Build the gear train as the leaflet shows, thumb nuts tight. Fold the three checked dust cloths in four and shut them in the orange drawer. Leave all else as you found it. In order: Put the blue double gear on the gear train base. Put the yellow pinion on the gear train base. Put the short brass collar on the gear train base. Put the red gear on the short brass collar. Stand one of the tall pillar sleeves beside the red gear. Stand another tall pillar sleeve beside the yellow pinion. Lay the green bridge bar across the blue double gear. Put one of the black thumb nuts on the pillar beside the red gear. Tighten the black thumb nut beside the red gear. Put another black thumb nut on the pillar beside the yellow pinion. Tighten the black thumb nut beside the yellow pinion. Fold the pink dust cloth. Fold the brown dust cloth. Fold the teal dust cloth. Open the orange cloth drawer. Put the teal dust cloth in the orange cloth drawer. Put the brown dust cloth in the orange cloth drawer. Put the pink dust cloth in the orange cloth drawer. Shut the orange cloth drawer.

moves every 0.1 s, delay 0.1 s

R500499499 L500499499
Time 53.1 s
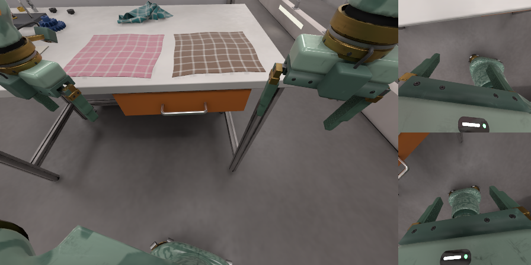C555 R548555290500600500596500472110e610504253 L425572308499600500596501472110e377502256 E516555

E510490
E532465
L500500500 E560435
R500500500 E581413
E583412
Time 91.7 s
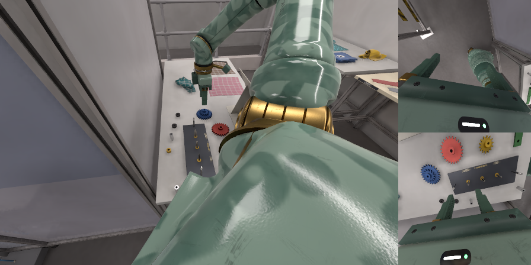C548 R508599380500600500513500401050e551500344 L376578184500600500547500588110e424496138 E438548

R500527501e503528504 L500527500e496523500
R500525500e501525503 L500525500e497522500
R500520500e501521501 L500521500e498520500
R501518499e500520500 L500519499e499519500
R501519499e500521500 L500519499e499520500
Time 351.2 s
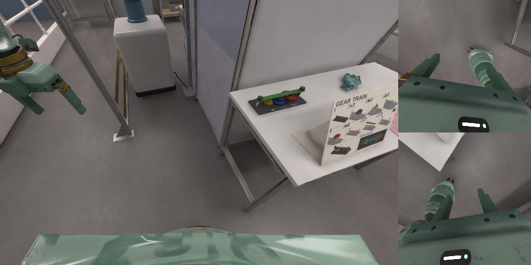C552 R645572278500600500595501470060e638519205 L406576321499600500600501500110e389492255 E500552

B471484507
B473486506
B475487506
B478489505
B481490505
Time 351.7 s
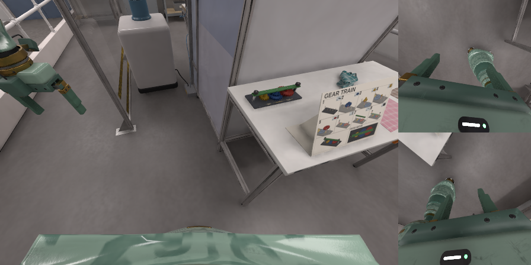C552 R645572278500600500595501470060e637519206 L406576321499600500600501500110e389492256 E500552

B484491504
B486493503
B489495502
B492496502
B495497502
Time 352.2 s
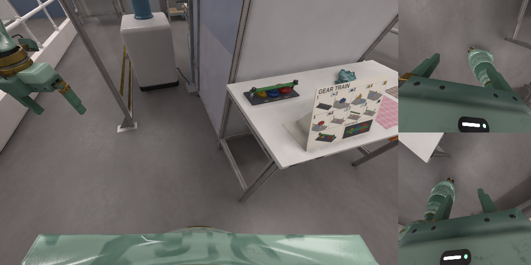C552 R645572278500600500595501470060e637519206 L406576321499600500600501500110e389492257 E500552

B497498501
B499498500
B499496501
B498493502
B497489503
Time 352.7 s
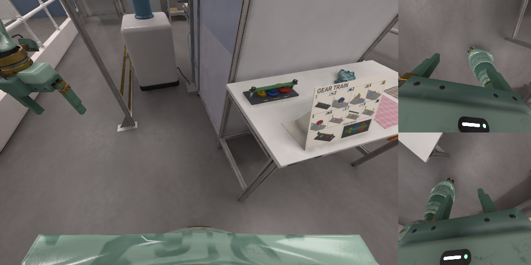C552 R645572278500600500595500470060e638519206 L406576321499600500600501500110e389492256 E500552

B496485504
B495482506
B494479507
B493475507
B492472508
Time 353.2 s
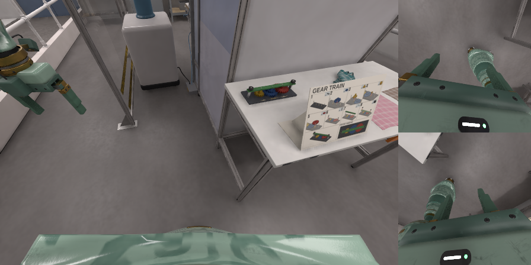C552 R645572278500600500595500470060e638519206 L406576321499600500600501500110e390492256 E500552

B491469509
B491467510
B490464511
B489462511
B489460512
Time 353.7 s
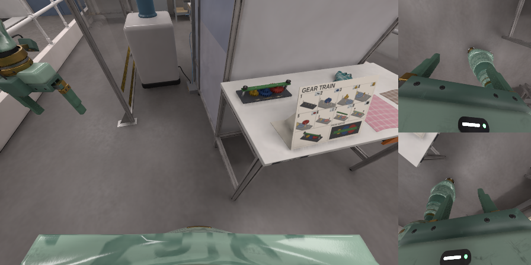C552 R645572278500600500595500470060e639519206 L406576321499600500600501500110e391492255 E500552

B488458512
B488456513
B488454513
B487453514
B487453514
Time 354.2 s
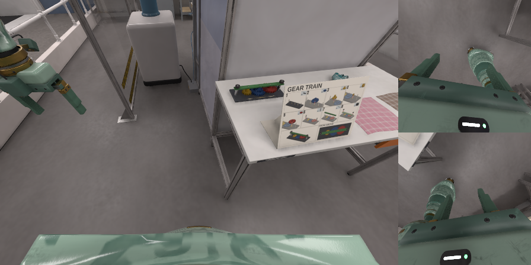C552 R645572278500600500595500470060e639519206 L406576321499600500600501500110e391492255 E500552

B487453514
B487452514
B486452514
B486452514
B487453514
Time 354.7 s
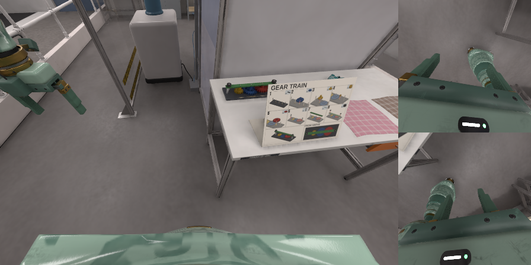C552 R645572278500600500595500470060e639519206 L406576321499600500600501500110e391492255 E500552

B488453514
B488454514
B488456513
B488458512
B488460512
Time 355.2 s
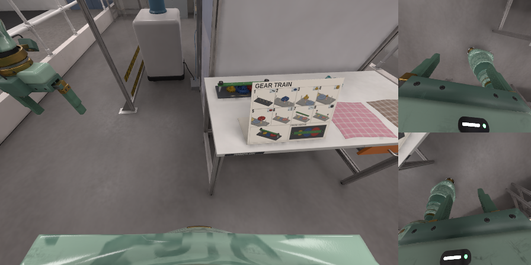C552 R645572278500600500595501470060e639519206 L406576321499600500600501500110e390492255 E500552

B489461512
B490463511
B491466510
B491469509
B492472508
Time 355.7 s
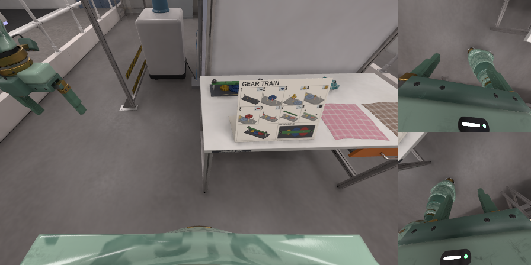C552 R645572278499600500595501470060e638519206 L406576321499600500600501500110e390492256 E500552

B493475507
B494478506
B495482506
B496485505
B496488503
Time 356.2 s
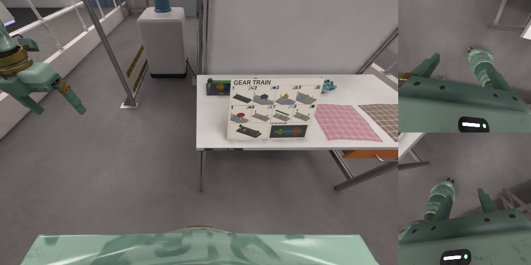C552 R645572278499600500595501470060e637519206 L406576321499600500600501500110e389492256 E500552

B497492502
B499495501
hold
B501497500
B502493500
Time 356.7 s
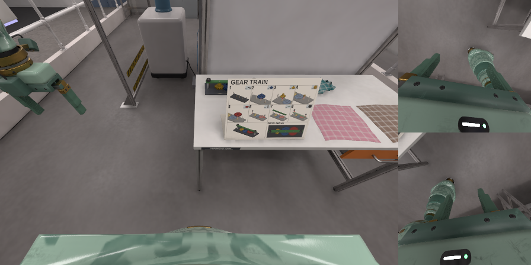C552 R645572278500600500595501470060e637519206 L406576321499600500600501500110e389492257 E500552

B503488500
B504483500
B505479501
B506475501
B507471500
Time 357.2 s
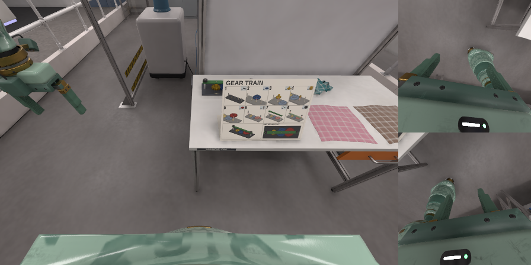C552 R645572278500600500595500470060e638519207 L406576321499600500600501500110e390492257 E500552

B508466500
B508463500
B509459500
B511456500
B512452501
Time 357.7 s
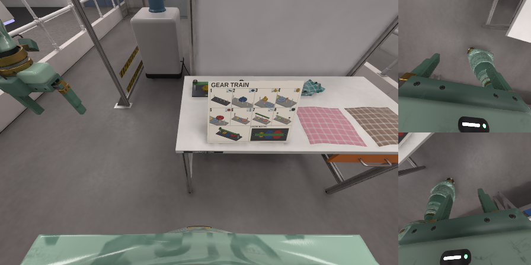C552 R645572278500600500595500470060e639519207 L406576321499600500600501500110e391492258 E500552

B512449501
B512447500
B513444500
B514442501
B514440501
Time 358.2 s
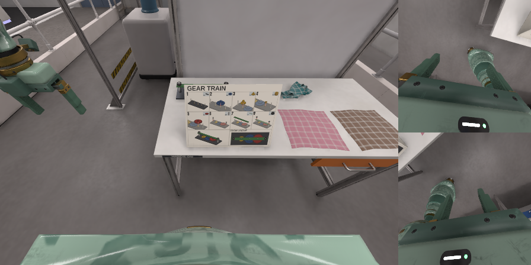C552 R645572278500600500595500470060e640519207 L406576321499600500600501500110e392492258 E500552

B514439500
B515437500
B515436501
B515435501
B515435500
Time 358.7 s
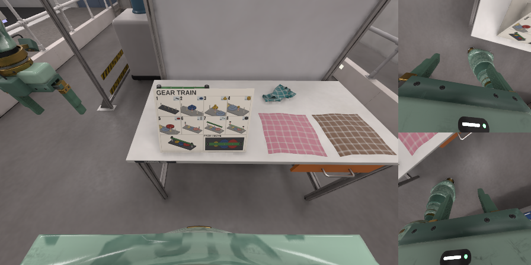C552 R645572278500600500595500470060e640519207 L406576321499600500600501500110e392492257 E500552

B516435500
B516435501
B515435501
B515436500
B515437500
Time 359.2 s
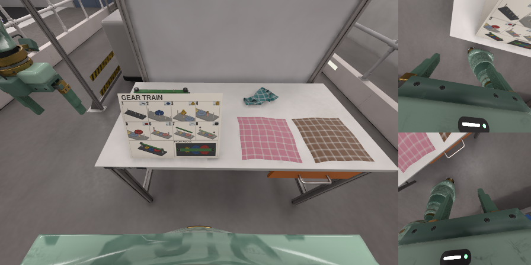C552 R645572278500600500595500470060e640519207 L406576321499600500600501500110e392492257 E500552

B514439501
B514441501
B514443500
B513445500
B512447500
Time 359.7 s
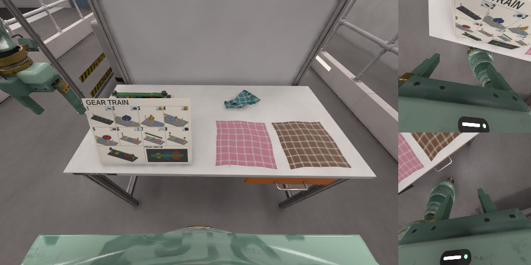C552 R645572278500600500595501470060e640519207 L406576321499600500600501500110e391492257 E500552

B512450501
B511453501
B510457500
B509460500
B509463500
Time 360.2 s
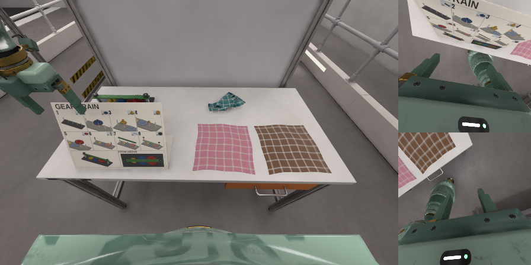C552 R645572278499600500595501470060e639519207 L406576321499600500600501500110e390492257 E500552

B508467500
B507472500
B505476501
B504480500
B504485500
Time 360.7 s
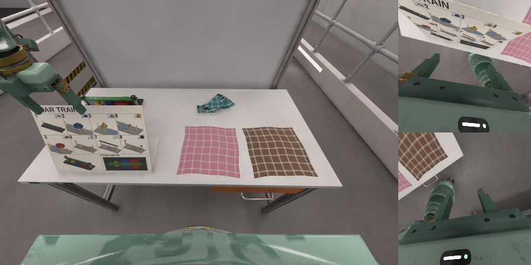C552 R645572278499600500595501470060e637519206 L406576321499600500600501500110e389492257 E500552

B503489500
B502493500
hold
hold
hold
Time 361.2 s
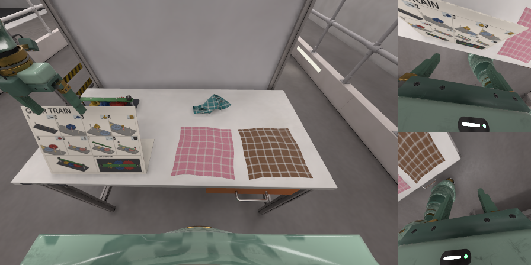C552 R645572278499600500595501470060e637519206 L406576321499600500600501500110e388492257 E500552

hold
hold
hold
hold
hold
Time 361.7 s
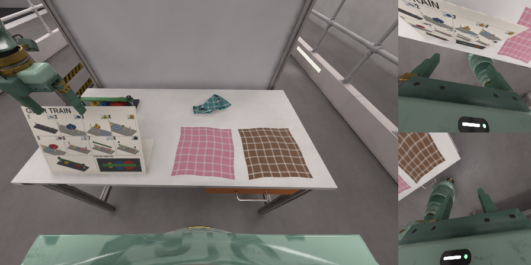C552 R645572278500600500595501470060e637519206 L406576321499600500600501500110e389492257 E500552

hold
hold
B500499500
B502492499
B504480497
B506467496
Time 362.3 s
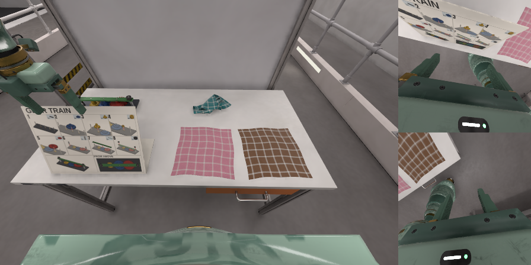C552 R646571278500600500595500470060e640519207 L406576321500600500600500500110e392492257 E500552

B508459495
B508456494
B508457494
B507463496
B505474497
